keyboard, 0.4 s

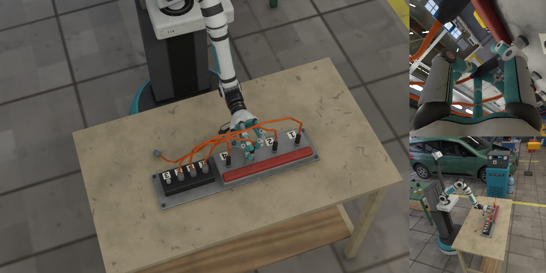R 99 1693 1034, 32 18 -93, 95 -6 31, 13, tips 0 -16 133, 50 -16 152, 8 13 132, -8 11 132, -42 -14 150. Base. Camera 2618, -4 84 54, 100 4 0

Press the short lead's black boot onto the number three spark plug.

> f8 s1 x13
